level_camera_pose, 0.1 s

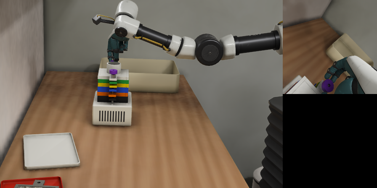R -82 417 1733, 0 100 0, -26 0 97, 28, tips 15 26 124, 24 69 125, 6 70 125, -10 40 63, -21 39 57. Base. Camera 623, 1 30 95, 100 -5 0
R479604683500600500474500597028t500500500i500500500m500500500r500500500l500500500 B500500500

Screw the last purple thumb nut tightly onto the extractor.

R479604683500600500458500591032t500498501i499501500r500500502l500500501
